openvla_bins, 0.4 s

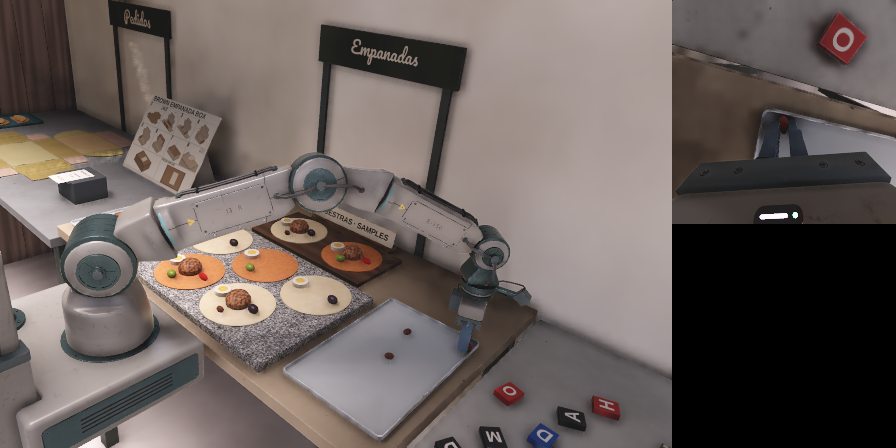R 266 247 1081, -10 90 42, -35 36 -86, 12. Base. Camera 1489, 9 -90 -42

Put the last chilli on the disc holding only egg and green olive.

130 115 122 128 128 128 24 128 128 128
